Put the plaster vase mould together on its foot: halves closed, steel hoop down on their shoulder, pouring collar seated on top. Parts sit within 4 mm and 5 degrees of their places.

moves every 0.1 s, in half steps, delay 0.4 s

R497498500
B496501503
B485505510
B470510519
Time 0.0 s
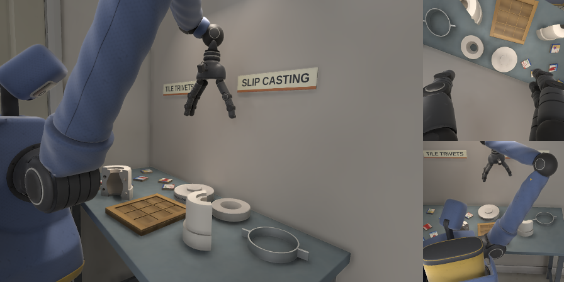C507 R496502470500600500414500551152t500408677i515590678m485590678e473426360

R489492494 B457514527
B448516533
B444518535
B444518535
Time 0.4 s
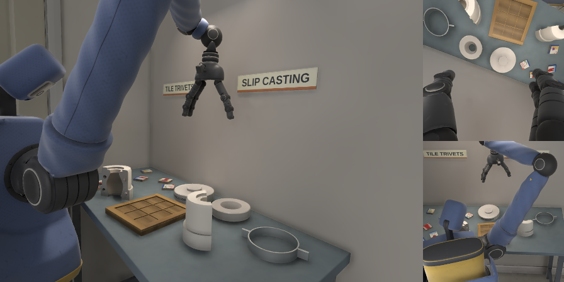C507 R490503470499600500413499549152t500408677i515590678m485590678e470426359

B451516531
B461512525
B475508516
hold
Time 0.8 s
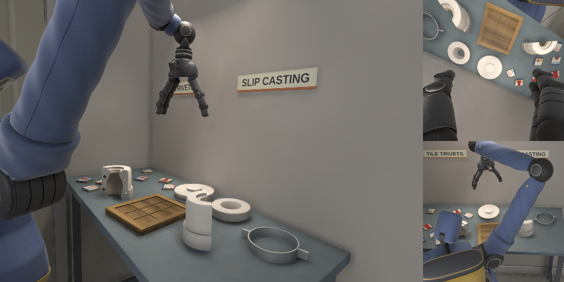C507 R465502467500600500409500540152t500408677i515590678m485590678e457426356

hold
hold
hold
hold
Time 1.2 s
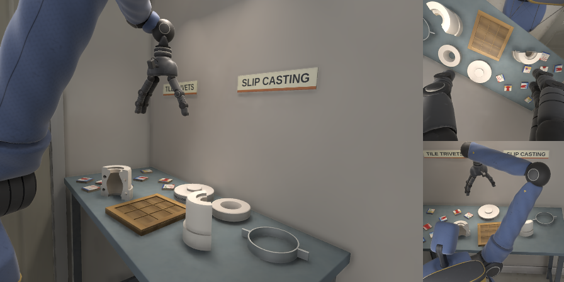C507 R453502465500600500407500536152t500408677i515590678m485590678e451426354

hold
hold
hold
R492502500500506500500t500506500i500494500m500494500
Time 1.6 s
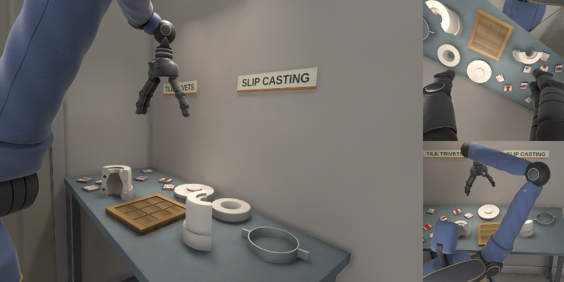C507 R454502465500600500407500536152t500408677i515590678m485590678e450426354

R483510503500514500500t500512500i500488500m500488500e501502499
R470524507500526500500t500511500i500489500m500489500e507504502
R457534514500536500500t500509499i500490499m500490499
R447546518500548500500t500507499i500490499m500490499
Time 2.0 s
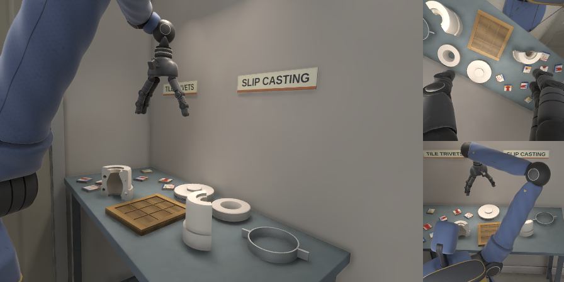C507 R453502465500600500407500537152t500410677i515589678m485589678e451426354

R442556520500556500500t500506500i500489500m500489500
R437560522500560500500t500506500i500488500m500488500
R436558520501562501500t500507500i500488500m500488500
R433558520503562500500t500508500i500488500m500488500
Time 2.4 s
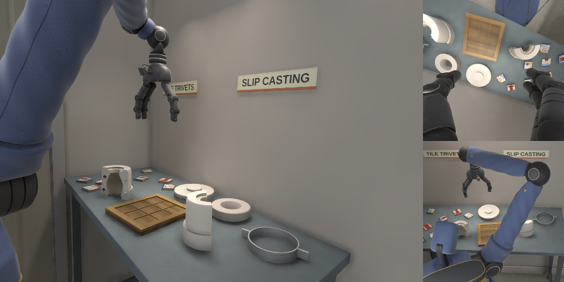C507 R446509468500600499419500559127t500423677i515573678m485573678e454428356

R436558520503560500500t500508500i500488500m500488500e557538550
R437558522501560501500t500508500i500488500m500488500e553538557
R440562522503560503500t500509500i500489500m500489500
R439564520501562501500t500510500i500495500m500495500
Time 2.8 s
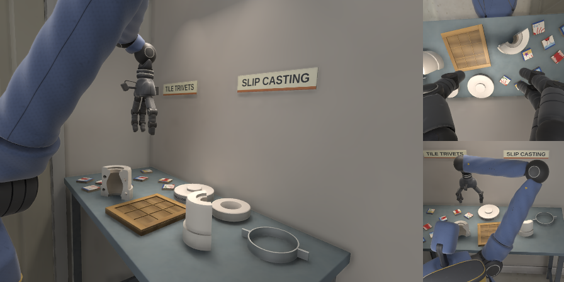C507 R433522473501600499452501588105t500432677i515559678m485559678e462432364

R439562518501560501500t500510500i500496500m500496500
R447558518501554501500t500509500
R460552514503544503500t500501500e535534553
R474538508503532503500t500509499i500491499m500491499e538536539
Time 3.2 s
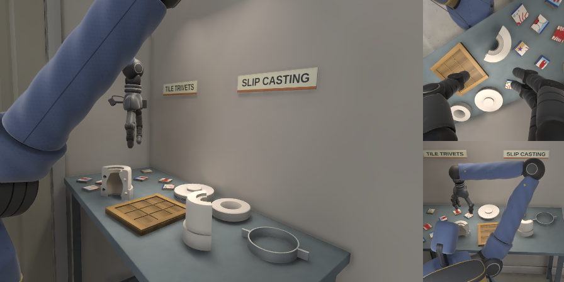C507 R421535478501600500494501600082t500442677i515546678m485546678e468437377

R486526503501520501500t500501500i500499500m500499500e528526523
R493510498t500511499i500494499m500494499e513514507
Rt500501500i500504500m500504500e508508500
R497498500501500501500
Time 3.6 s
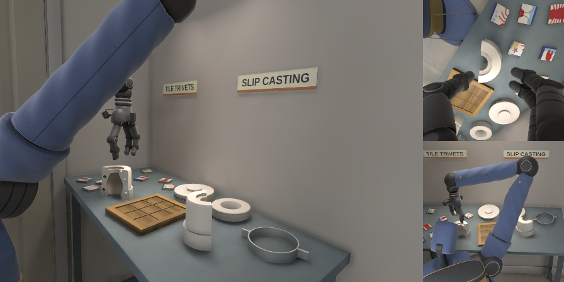C507 R413547481501600500527500596071t500450677i515543678m485543678e472441388

hold
hold
hold
hold
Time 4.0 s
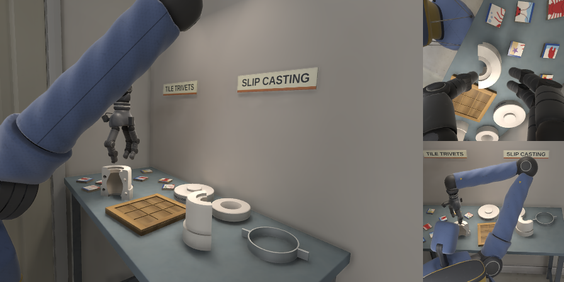C507 R412548481500600500530500595065t500455676i515542678m485542678e474442389

R496496499
R494494497
hold
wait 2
R494506500500496500500t500505500i500495500m500495500
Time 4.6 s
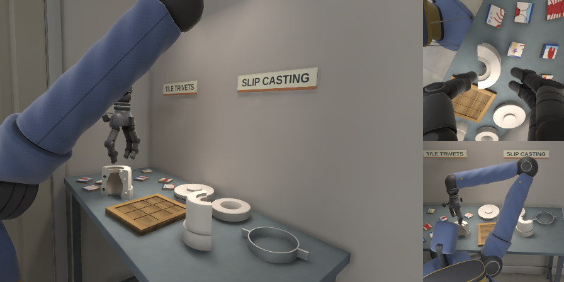C507 R412548481500600500530500595067t500454676i515544678m485544678e474442389

R492518500500492500500
R489536500499488499500e528530534
R489548500500486500500t500505500i500496500m500496500e538544544
R493552501500490500500i500496500m500496500e532538536
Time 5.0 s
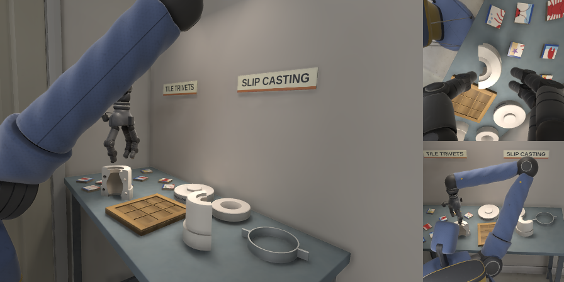C507 R412548481500600500529500596066t500455676i515543678m485543678e474442389

R496544499500494500500t500505500i500496500m500496500
R496532496t500505500i500496500m500496500
R497520497t500505500i500496500m500496500
R497508500t500505500i500496500m500496500
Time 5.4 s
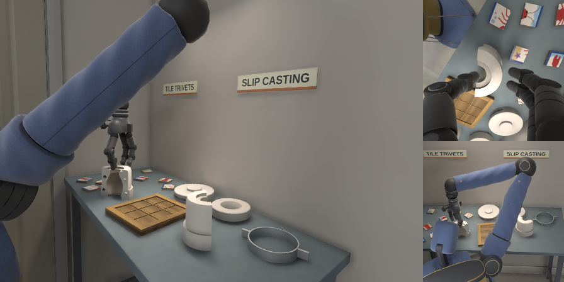C507 R410558482500600500521500598054t500461676i515538678m485538678e478448397

R497502500t500504500i500496500m500496500
Rt500504500i500496500m500496500
Rt500504500i500496500m500496500
Rt500504500i500496500m500496500
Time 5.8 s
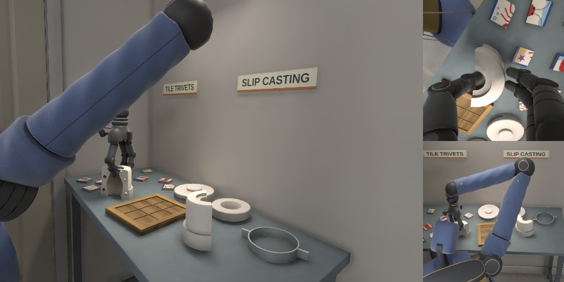C507 R410563481500600500520500598044t500467676i515533678m485533678e479450399

Rt500499500i500496500m500496500
Rt500503499i500498500m500498500
R499498499t500510497i500494498m500493498
Rt500518494i500489497m500489497
Rt500519493i500488496m500488496
R497494500t500518494i500487496m500487496
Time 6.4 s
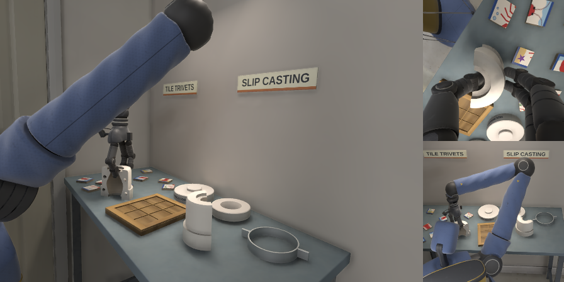C507 R410563482500600500520500598036t500470676i515529678m485529678e479450399

R497486500
R500472500
R504454499500496500500
R521442499500490500500
R547434502500480500500e509500458
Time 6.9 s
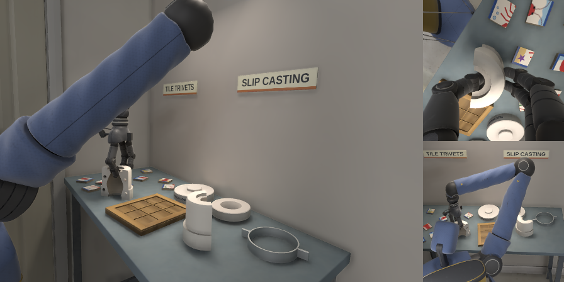C507 R410563481500600500520500598033t500473676i515528677m485528678e479450399

R572442505499472499500e516508456
R586454508499466499500e518510458
R590468507499464499500e501494455
R590474507499462499500e486480452
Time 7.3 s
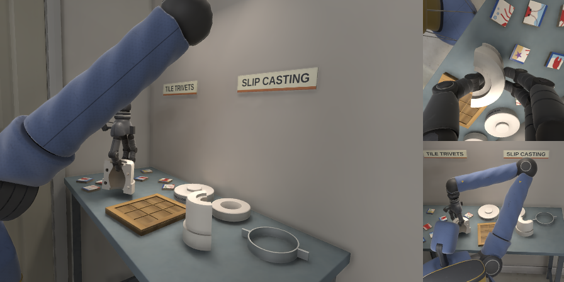C507 R415554482499600501513500599033t500473676i515528677m485528678e480448392

R590478507500462497500e489486463
R593478512500462497500e499498476
R593480515500462497500e499496484
R592482520500462497500e476474487
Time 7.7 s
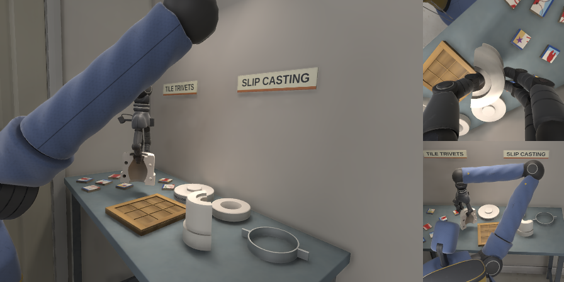C507 R434548483498600500488500599033t500473676i515528677m485528678e481448382

R590480524501464496500e469470497
R587480529501464496500e479480510
R580488531500464497500e490492521
R566502528500464497500e497498525
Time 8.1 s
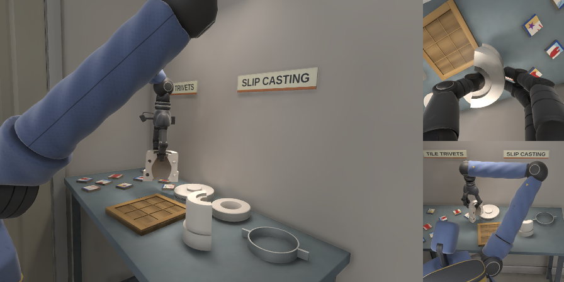C507 R454546486498600500461500592033t500473676i515528677m485528678e480447377

R544512519501470496500e500502520
R520512509501478496500e503504514
R503506503500488497500e503504509
R497498500
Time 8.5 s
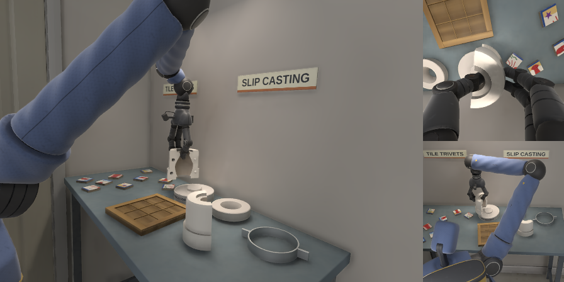C507 R471546491498600500439499579033t500473676i515528677m485528678e477445380

hold
hold
R500494497503500497500
R503500494504500496500
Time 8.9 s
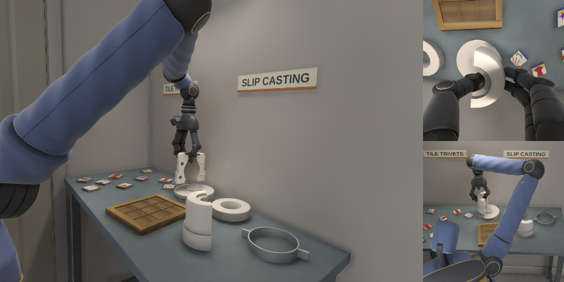C507 R474549493499600500431500573033t500473676i515528677m485528678e478445382

R507508487506500494500
R510514485507500496500
R507512487
R504508493501498499500
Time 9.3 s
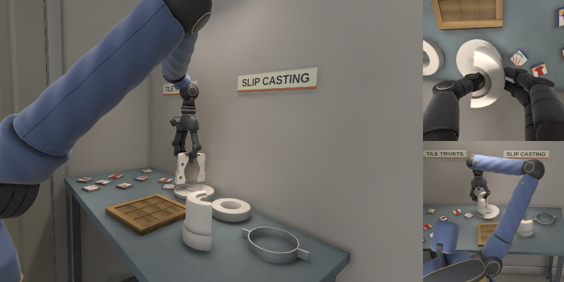C507 R475550492501600501431500573033t500473676i515528677m485528678e478446380

R500504497
R497500497
hold
hold
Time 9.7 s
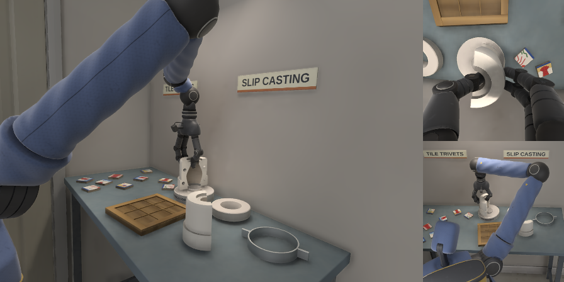C507 R477554490502600504431498572033t500473676i515528677m485528678e482449377

hold
hold
R499496499t500509497i500493498m500493498
R499494499t500501500i500499500m500499500
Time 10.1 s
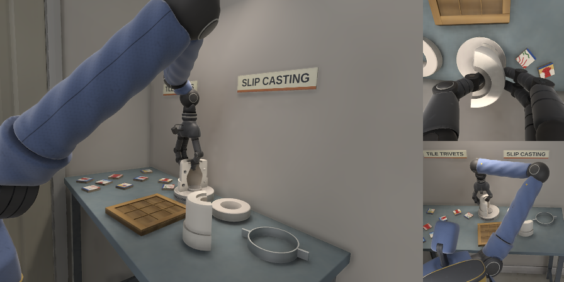C507 R477555490502600504431499572033t500473676i515528677m485528678e482450376

Rt500498500i500501500m500502500
R499490499t500497500i500503500m500503500
R497484497t500497500i500504500m500504500
R496472499t500491500i500508500m500508500
R496454499t500485500i500514500m500514500
R499438493499500501500i500511500m500511500
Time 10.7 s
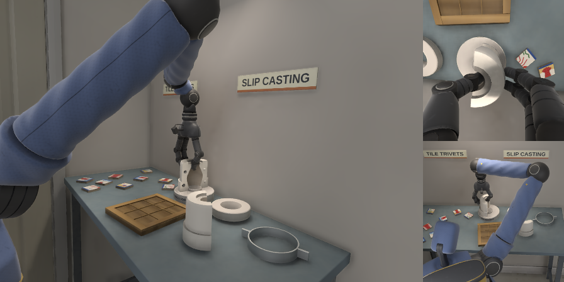C507 R477555490502600504431499572038t500470677i515530678m485530678e482449376

R503436463499494501500
R509444429499488501500
R511466403500478500500
R513482393497470500500
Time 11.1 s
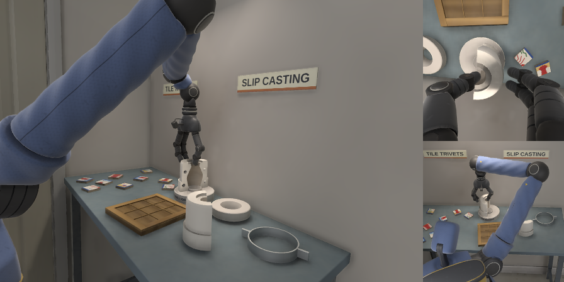C507 R477547489502600504430499572062t500457677i515542678m485542678e479446375

R514498391497466500500
R513504393497464500500
R513506390496464499500
R514506391496464499500
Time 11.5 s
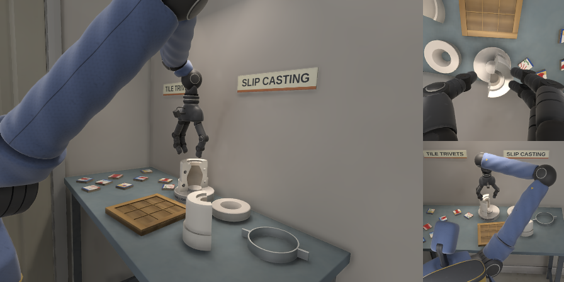C507 R480539472501600504421498561067t500455677i515544678m485544678e478447357

R513506393496466499500
R513508393496466499500e488532408
R511508397496466499500e454500410
R511508400496466499500e418466413
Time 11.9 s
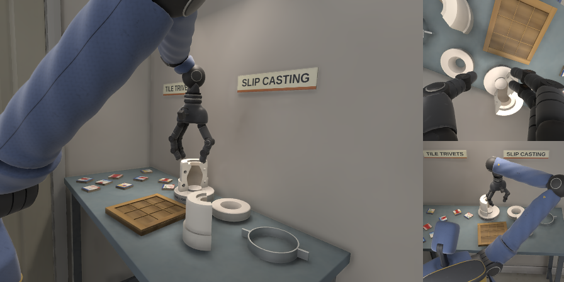C507 R483540450500600504408499539067t500455677i515544678m485544678e479454336

R511508400496466499500e392446418
R511510397497466500500e403466421
R513516404497466500500e437496427
R511522420499468499500e467516440
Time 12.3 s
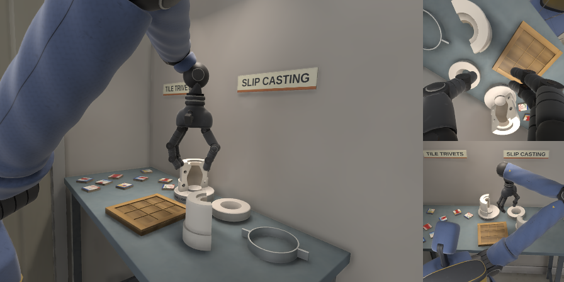C507 R486543428500600502401499515067t500455677i515544678m485544678e470455316

R508522445497474497500
R502516473497482497500
R497510491
hold
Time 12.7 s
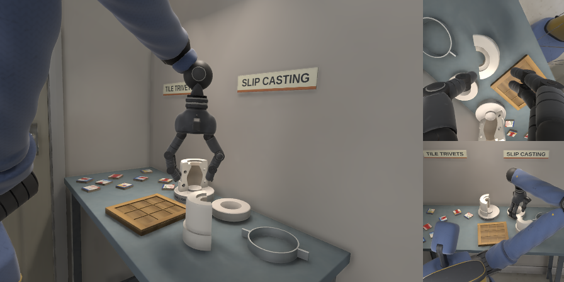C507 R488546408499600502400499491067t500455677i515544678m485544678e455452301

hold
hold
hold
R500506500500498500500t500502500i500499500m500498500
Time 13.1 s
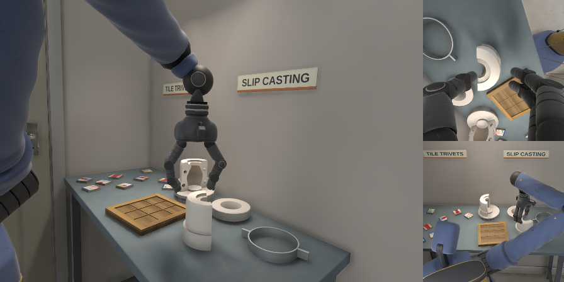C507 R488549405500600500401500483067t500455677i515544678m485544678e454453298

R500516500t500505500i500495500m500495500
R499534501
R499546501t500505500i500495500m500495500
R499548501t500505500i500495500m500495500
R497540500t500505500i500495500m500495500
